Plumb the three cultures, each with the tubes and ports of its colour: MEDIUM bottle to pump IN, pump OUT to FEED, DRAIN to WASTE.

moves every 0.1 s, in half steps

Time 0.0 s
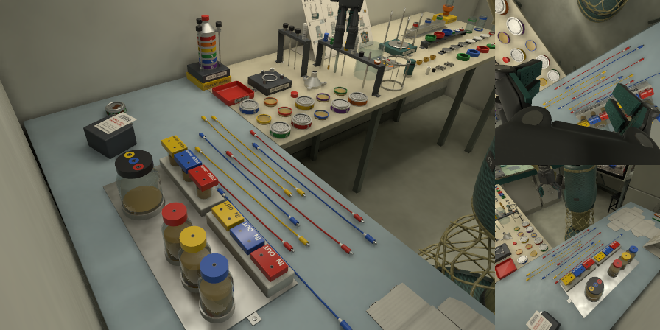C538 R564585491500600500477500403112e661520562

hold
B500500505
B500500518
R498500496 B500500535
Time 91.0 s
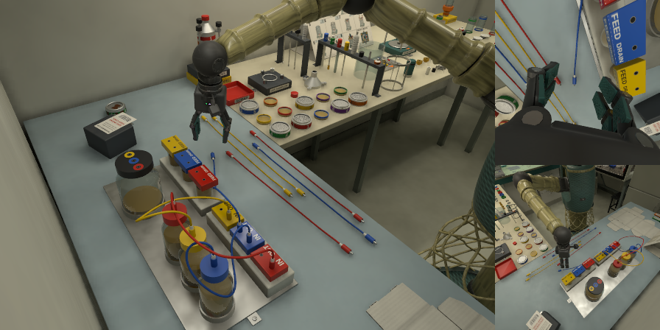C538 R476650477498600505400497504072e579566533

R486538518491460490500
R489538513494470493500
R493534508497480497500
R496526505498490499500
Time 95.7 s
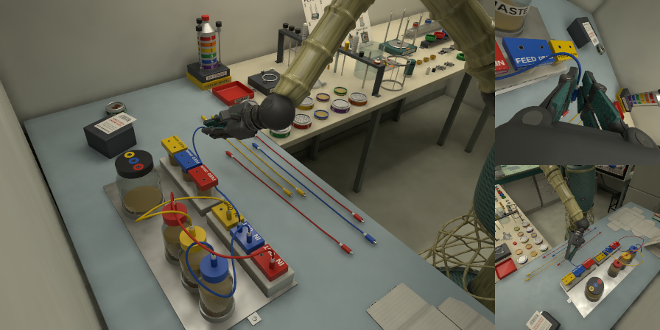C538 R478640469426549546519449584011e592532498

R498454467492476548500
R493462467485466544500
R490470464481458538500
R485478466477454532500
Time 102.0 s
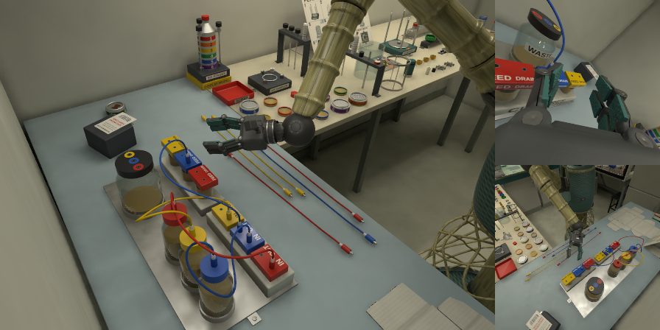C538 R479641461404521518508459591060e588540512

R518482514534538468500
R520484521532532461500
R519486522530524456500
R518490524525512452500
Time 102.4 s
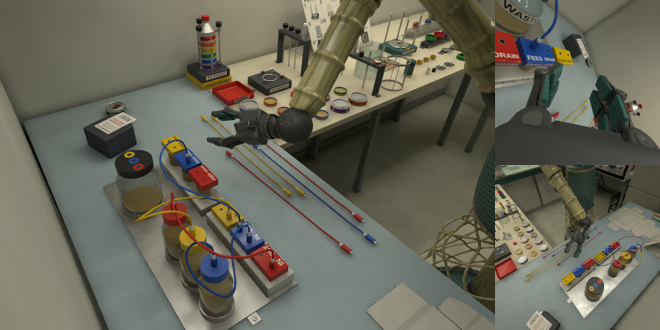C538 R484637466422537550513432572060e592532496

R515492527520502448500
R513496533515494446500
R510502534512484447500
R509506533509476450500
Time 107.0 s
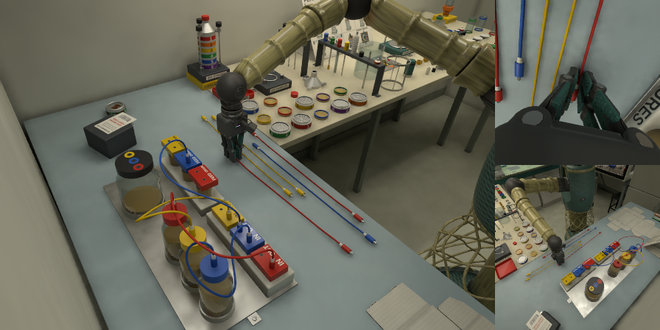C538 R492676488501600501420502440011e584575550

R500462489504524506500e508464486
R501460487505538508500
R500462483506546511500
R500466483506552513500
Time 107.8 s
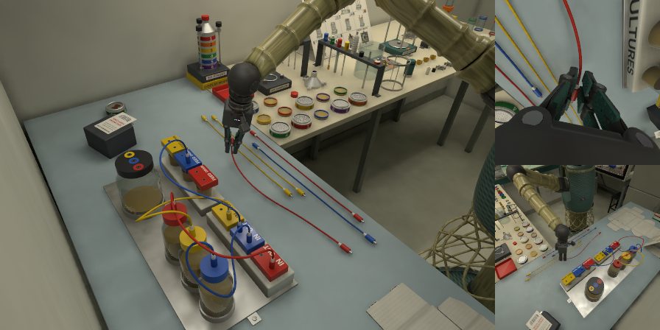C538 R491662482484598514402483506011e588557541

R500472478502552527500
R501472477500552528500e512444447
R500474472501550530500
R500472472502548533500
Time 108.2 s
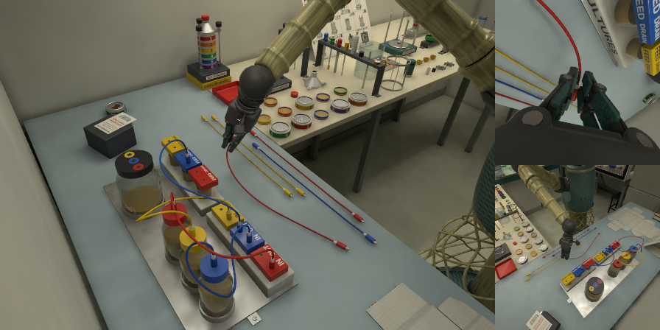C538 R491657476470592524417462541011e591545529

R503472471501546535500
R501472470498546538500
R499472470499544540500
R500470466499540540500
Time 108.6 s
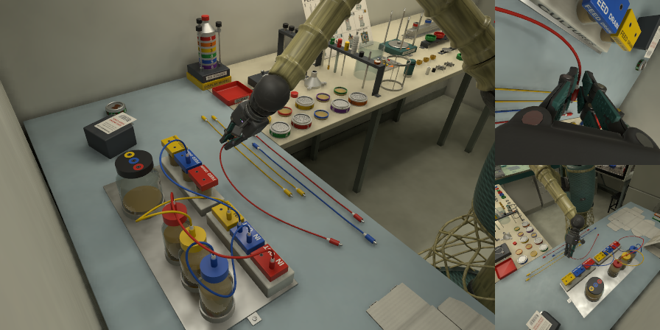C538 R491650470454581536448443564011e594534513

R501466464498538544500
R503466465498534549500
R500464461498528551500
R499464459493522551500
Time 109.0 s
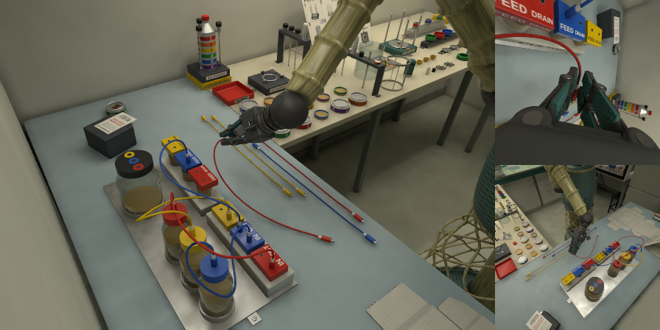C538 R491643462438563547487433573011e597526492

R497462458488514553500
R497462458483502554500
R497466458480492550500
R494470459477480547500
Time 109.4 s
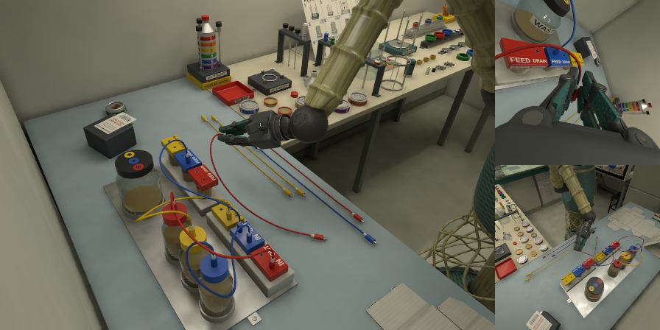C538 R490636454420543542510441580011e601523482

R489474461473472543500
R486480464469464535500
R485484466469460529500
R484490468469456524500
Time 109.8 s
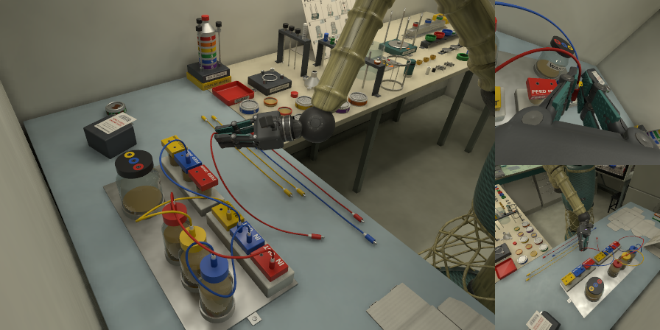C538 R487631445403523509500464593011e598526495

R483494472468454522500
R481500478467452517500
R482504480468450511500
R481506482469450507500
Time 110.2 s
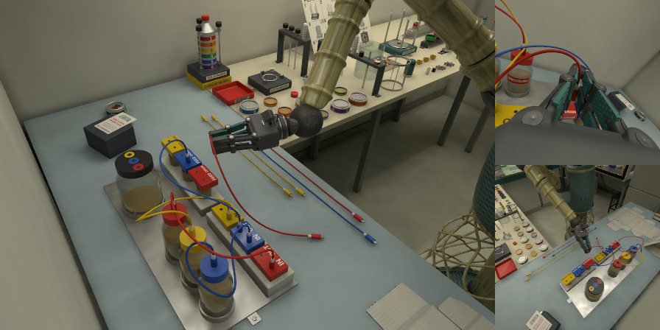C538 R484631439405511471470486594011e592541523

R481510484472452506500e478612629
R480516486477458504500e479608599
R480522486484468502500
R481524488490480503500
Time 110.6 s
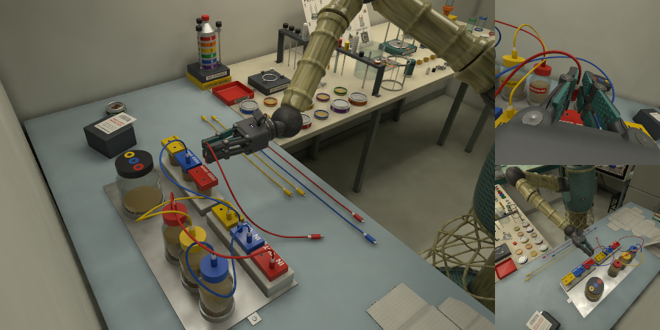C538 R479635435416502446446498584011e587561544

R482522491496490500500
R487516495
R493510495
hold
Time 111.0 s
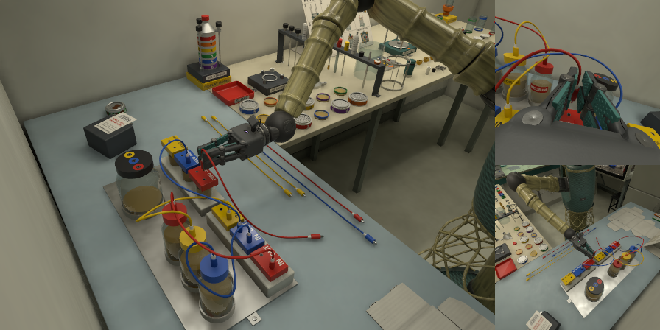C538 R477638434418501443443499582011e584568545

hold
hold
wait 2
R499516504498500499500
R498530506
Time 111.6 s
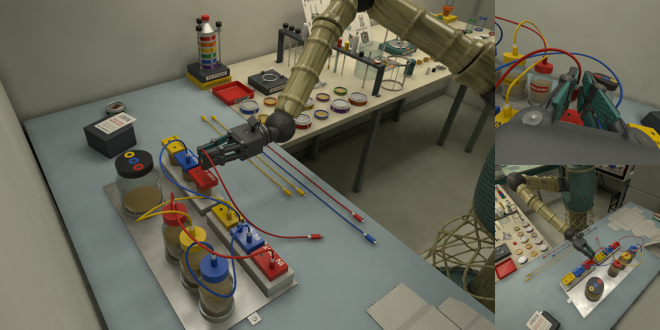C538 R477639434417501444444500583011e584569545

R498534506
R500526500
R503520499e492510493
R503518499
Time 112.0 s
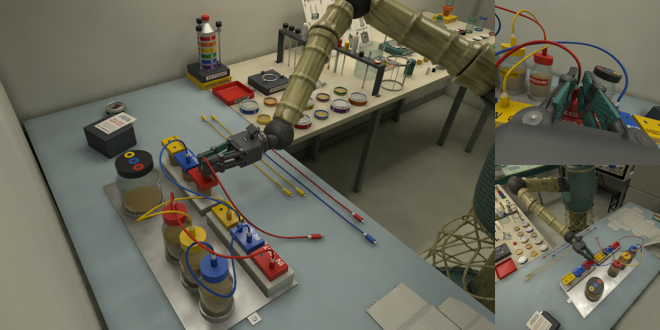C538 R477645435417501444444500583011e582573545

R501520498
R500522500
R500530500
R500538500
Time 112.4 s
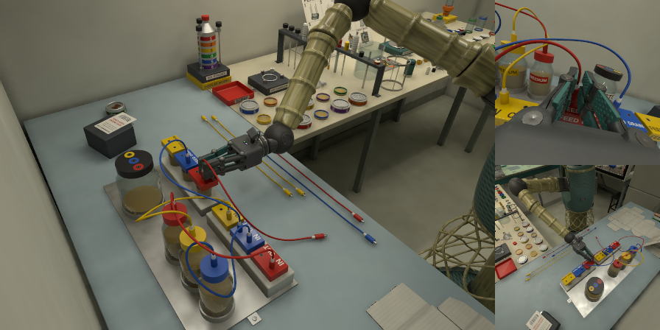C538 R477647435417499444444500583011e581575545

R500540500
R498544499
R498542499503500493500
R500532500
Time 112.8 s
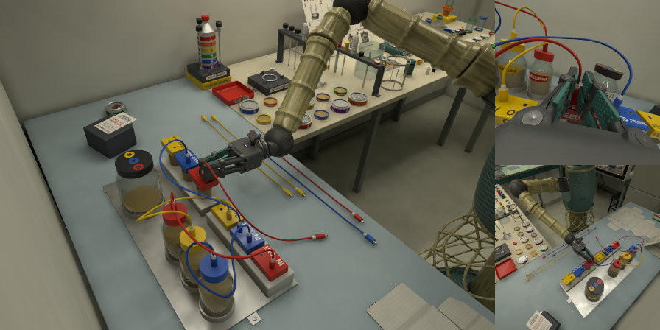C538 R477648435417497444444500583011e580578545

R500520500
R500508500
R500500500
R501492498
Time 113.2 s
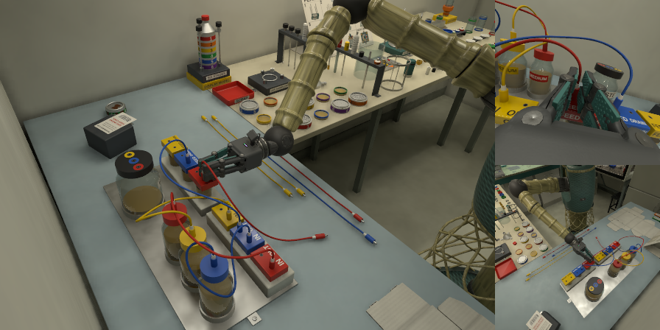C538 R477648435417499444444500583011e581576545

R501490498
hold
hold
R501496498499500502510
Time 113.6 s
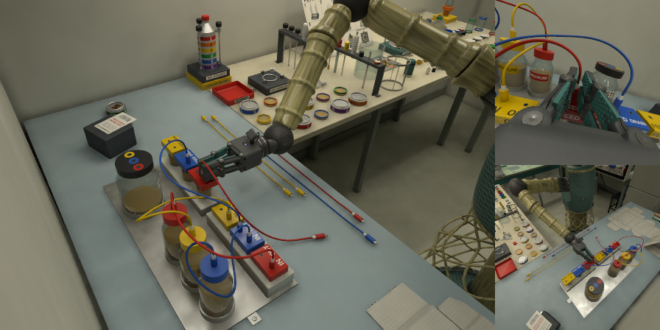C538 R477648434417501444444500583011e581575545

R501500498499500502509e497502497
Re498498495
R502506501
R507502505
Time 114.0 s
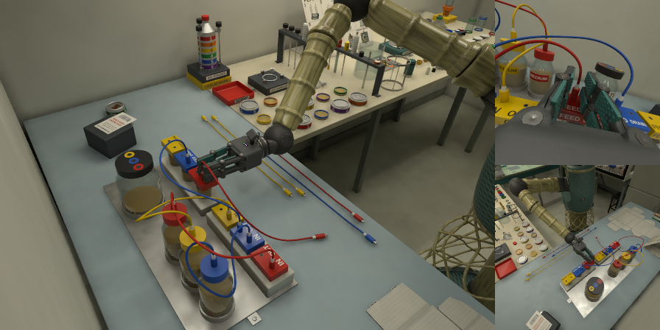C538 R477648434417501444444500583021e581575544

R517496511498502499500
R531488520498506499500
R543482527498514499540
R555472530497524497500
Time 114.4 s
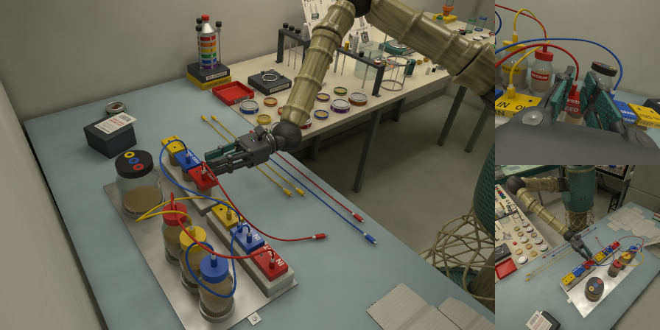C538 R483646439414500448448502586021e584572548

R563466526494534493500e523440490
R565462515490544487500
R567464498488550480500
R571472476485546473500
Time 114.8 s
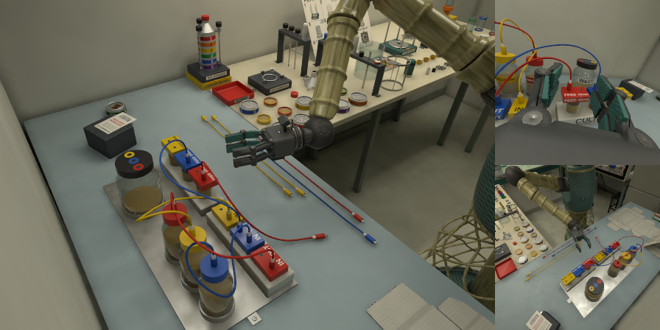C538 R497638442403506475476511596060e588559543

R575480461483540466500
R576488448484532457500
R578496438487522452500e513444445
R575502435489510446500e519448458
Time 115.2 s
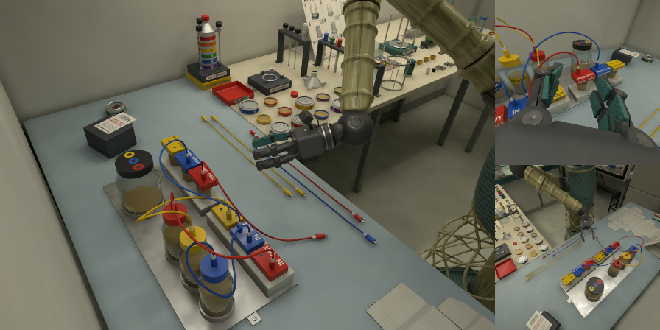C538 R513635433406533496504524597060e590548531

R570506437492502443500e519458473
R564510441495496442500
R558516443499490442500
R551520447503484443500
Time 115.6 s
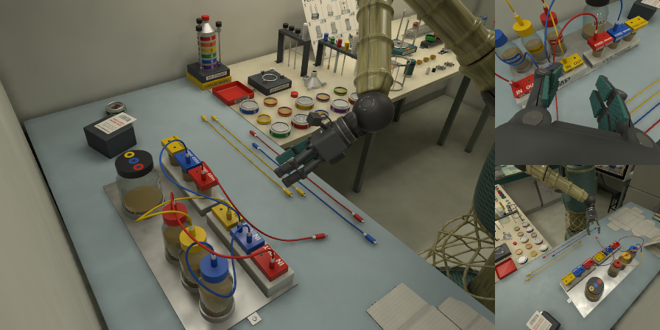C538 R527638421427568494513523596060e593540527

R547522452505480444500
R542526458507480443500e478524491
R538530463511478444500e465540486
R532536467514478447500e455550478
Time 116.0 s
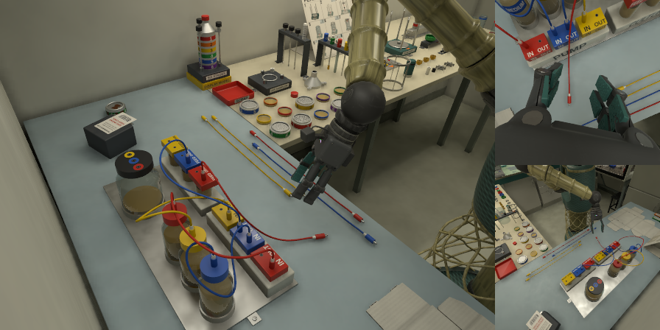C538 R536643412462592491507513599060e589544524

R528540472514478452500e451556472
R524542477512480458500e454554469
R517544483511482466500
R513540488509488476500
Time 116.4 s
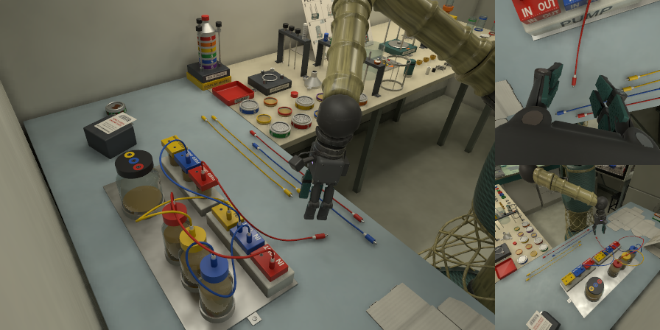C538 R541652407493600497494502600060e580555517

R510536491506492485500
R506526496504496491500
R503516499
R501508498
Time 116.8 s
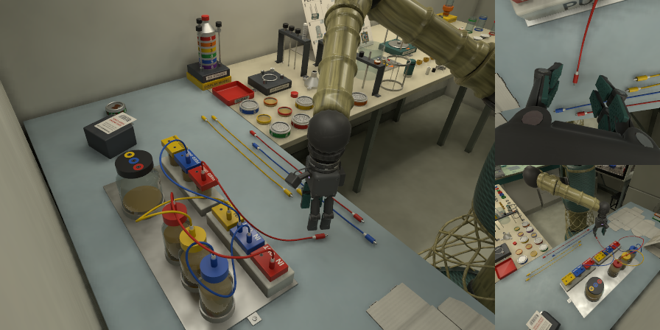C538 R543658406501600500490500600061e576559514

hold
hold
hold
hold
R502516501500494500460
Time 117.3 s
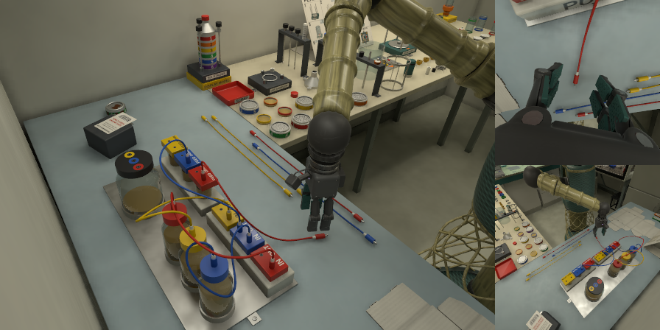C538 R543659406501600500490500599060e576559513

R504536501500490500500
R504560501503488499500
R504570500502488501500
R504566500500492500500
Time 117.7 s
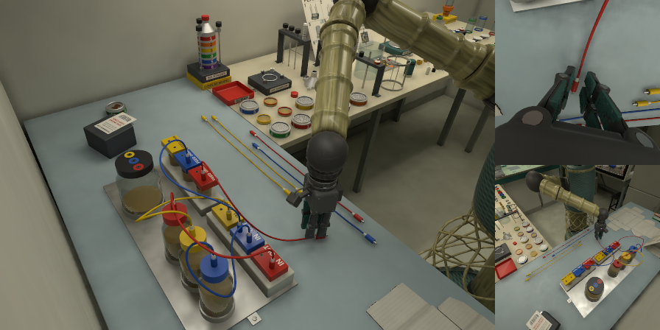C538 R544672406501600501481499598021e573565512

R502548501
R500530500
R502518501500500500480
hold
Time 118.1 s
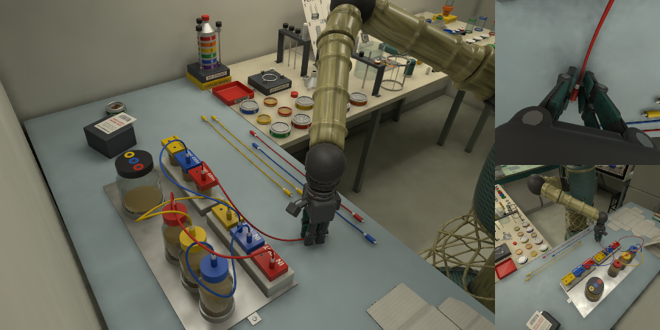C538 R544678406501600501481499598012e571568511

R499502502
hold
hold
hold
R498492499499500502500
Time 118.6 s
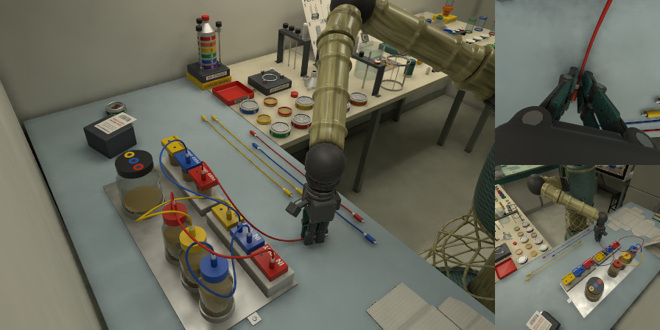C538 R544678406502600501481499598011e571568511

R497480497500502506500
R496464494497504514500
R494454493493504523500
R488446491491506535500
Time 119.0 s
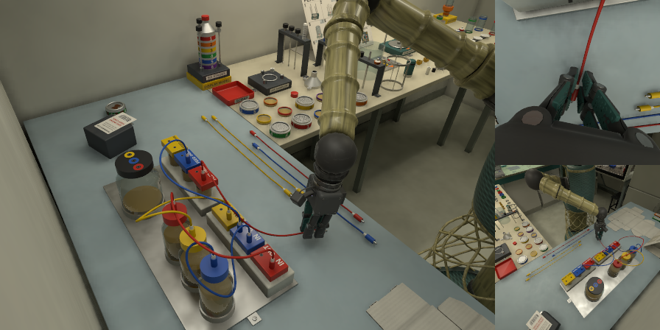C538 R542670405488599498484500599011e574562512

R485440490489508545500e539430500
R482440485489506551500e540428490
R481444482489502556500e538434480
R478448481491498557500e531446476
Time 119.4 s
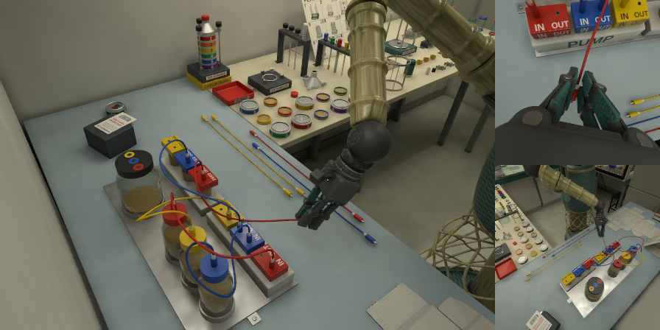C538 R538658402451587490486503599011e583547510

R476448478491496557500e522462476
R473448476489492556500
R472450474490488554500
R469456471490484554500
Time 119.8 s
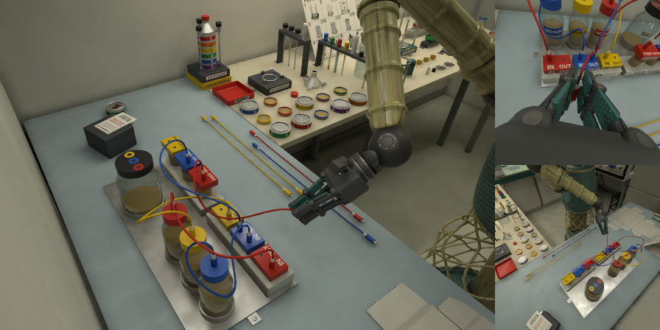C538 R532646397422560480478503597011e586542506

R465462469488480553500
R461472468487476551500
R457480468485474550500
R455494466484472545500
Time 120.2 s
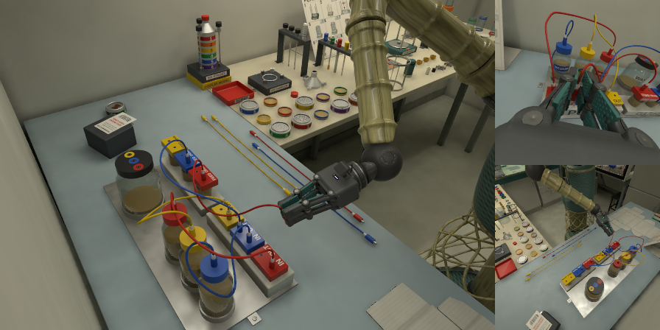C538 R524641390412526461460502592011e580551508

R455508466484472541500e455586517
R460518471487476534500
R464526475489480524500
R470526482492486514500
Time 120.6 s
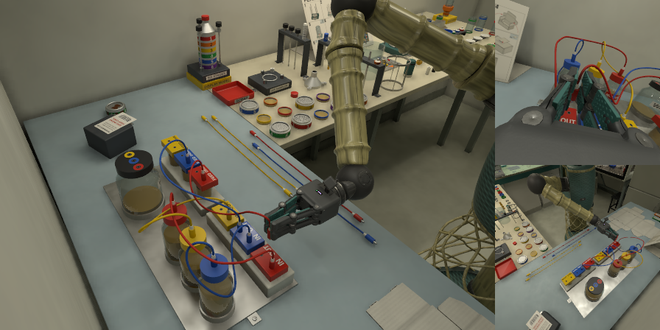C538 R516644383417503445445500583011e572567510

R477524487497494507500
R488518493
R493512495
R496506499500500500500
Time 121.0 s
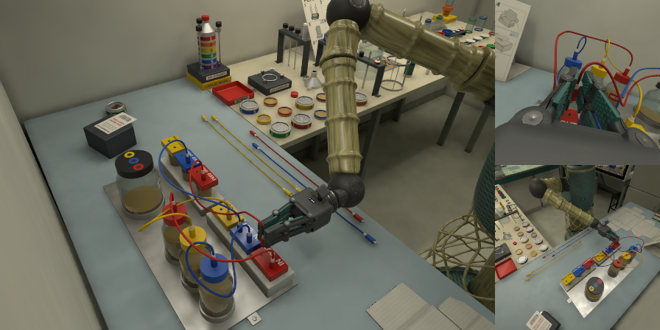C538 R513648382417501444444499583011e569573509

hold
hold
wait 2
R499514504
R497530507
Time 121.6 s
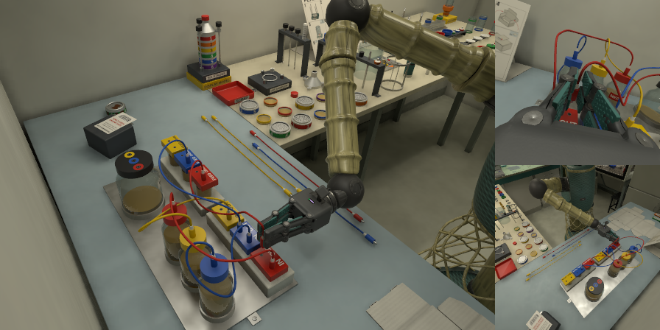C538 R513648382418501443443500582011e569574509

R498532506
R499526502e494514489
R501520498e495510492
R501518498e494514493
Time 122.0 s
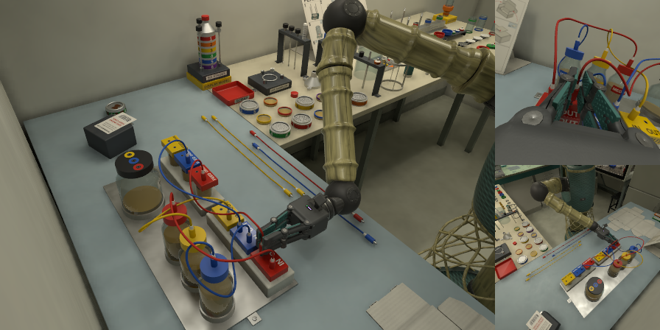C538 R513655383418501443443499582011e567578508

R499520502
R501522503
R500528500
R500534500
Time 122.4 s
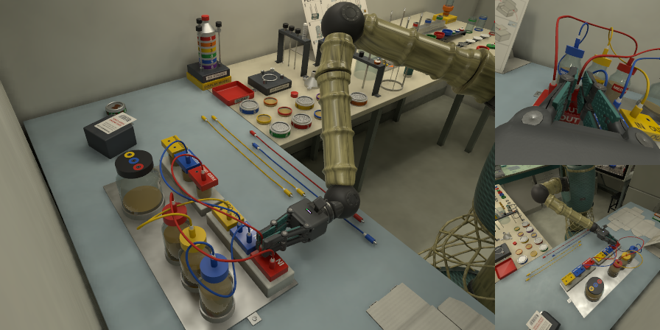C538 R513657383417499444444499583011e566581508

R500538500
R500540500
hold
hold
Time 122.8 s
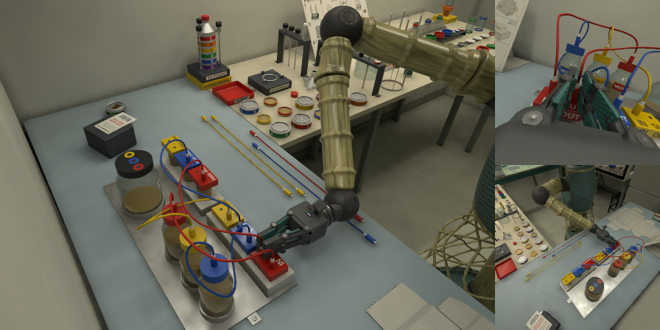C538 R513658383417498444444499583011e565583508

R500516500
R500506500
R500498500
R502492501
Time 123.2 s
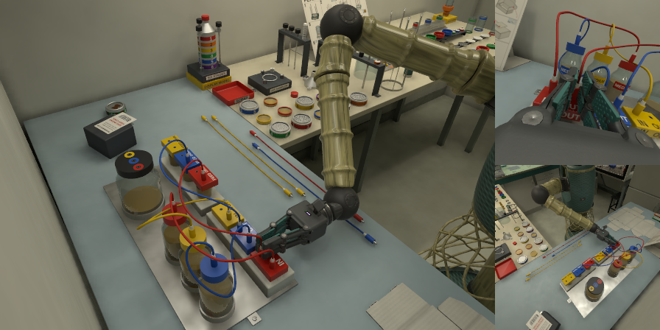C538 R512658383418500443443500582011e566582508

hold
hold
hold
hold
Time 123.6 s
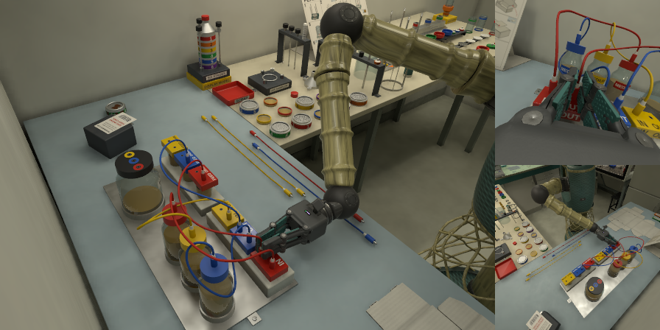C538 R512658383418501443443500582011e566581508

R502496501500500500510
R500500500500500500509
hold
R503502499
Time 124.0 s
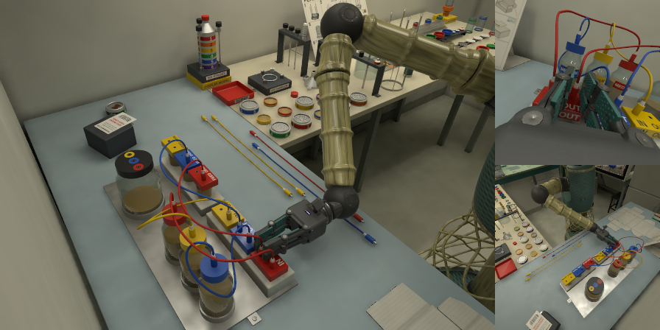C538 R512658383418501443443500582020e566581508

R509498504e503492499
R517494511
R529488520498502493500
R539482526497506486500
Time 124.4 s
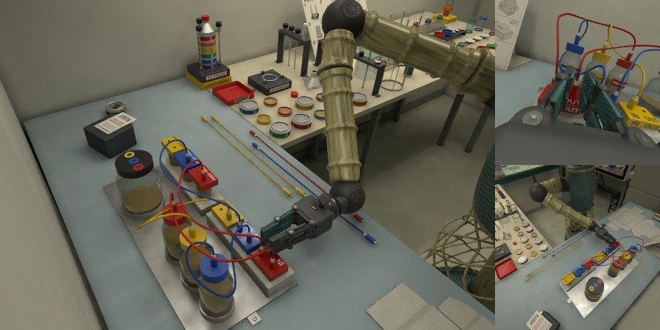C538 R517657386417504444444502583020e567579511

R546470531496512477500
R545464533498516467540e531438529
R539460532498520456500e539424526
R530458533495524451500e543422523
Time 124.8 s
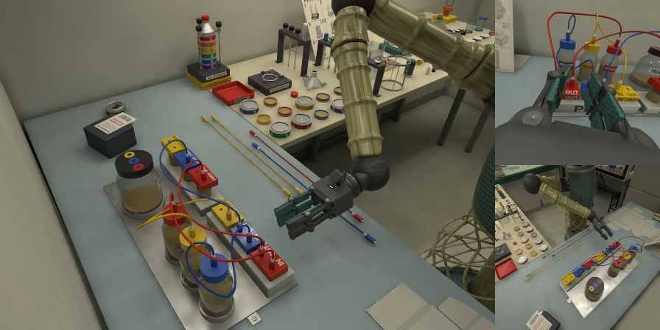C538 R526649393414525455458518589049e573567517

R522460537497526447500e548418525
R518464541497526447500e553420525
R515468551497528447500
R510472557499530448500
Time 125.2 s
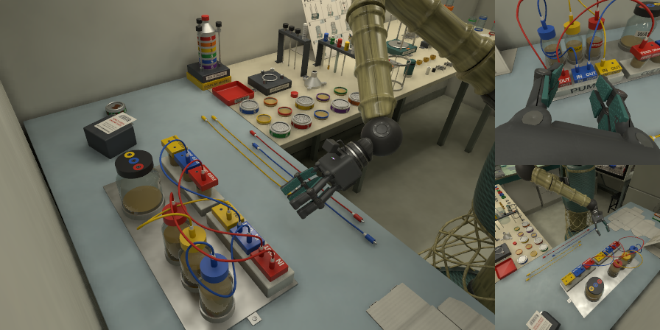C538 R530642403422556471486531594060e584551523

R504476562501532449500
R503480565501532449500
R499486568501532449500
R497492574500534451500
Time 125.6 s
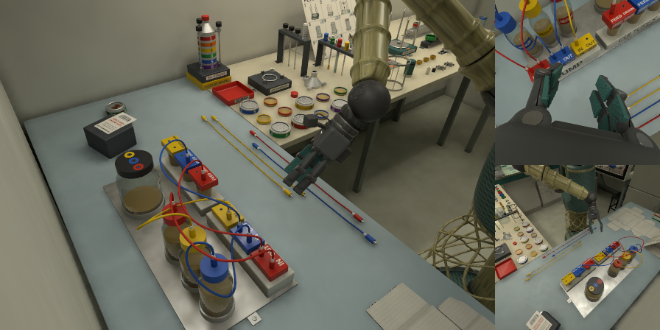C538 R530638418443581487520530593060e593542530

R496498578501536453500e509512538
R496504578501538453500
R493512579501540453500
R492520581500540455500
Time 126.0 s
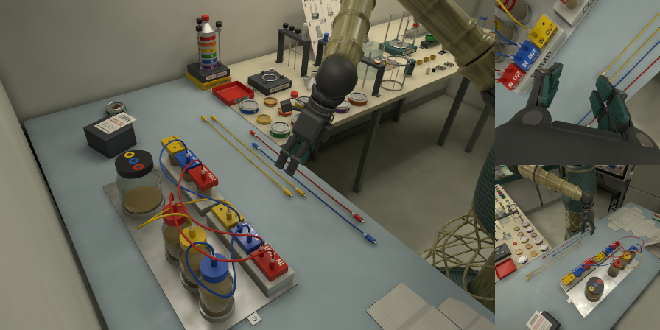C538 R530640435472596499554517583060e594546538

R492534576501542460500
R492546570499542465500
R493554557498536471500
R496556543498530478500
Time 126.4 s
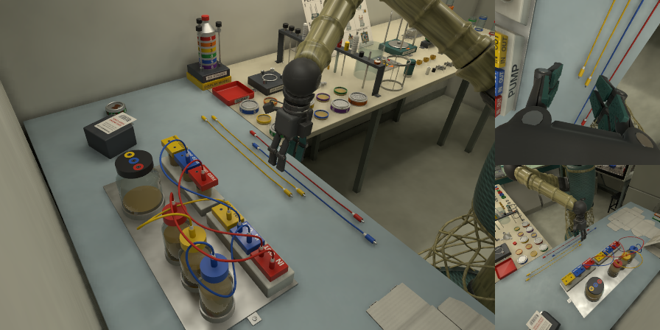C538 R528650448496600502577502564060e592553544

R497552529499520487500
R498542516498512493500
R500528506500506496500
R501516503
